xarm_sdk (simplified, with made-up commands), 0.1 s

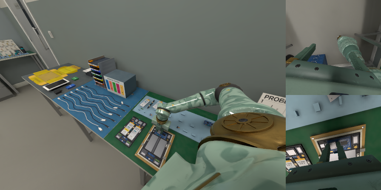R 308 -366 925, 0 0 -100, -94 -35 0, 22. L 298 398 1162, 0 0 -100, 0 -100 0, 110. Base. Camera 95 -53 1529, 62 -48 -62, -62 -79 0
right.set_servo_cartesian([307.6, -365.6, 924.6, 179.8, 0.0, -69.5])
right.set_gripper_position(171)
left.set_servo_cartesian([298.5, 398.1, 1161.5, 179.8, 0.2, 0.0])
left.set_gripper_position(850)
base.move(0.0, 0.0, 0.0)

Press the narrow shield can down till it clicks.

right.set_servo_cartesian([307.8, -365.6, 927.3, 179.8, 0.0, -69.6])
right.set_gripper_position(256)
left.set_servo_cartesian([298.5, 398.0, 1161.5, 179.8, 0.2, 0.0])
base.move(-0.2, 0.0, 0.0)
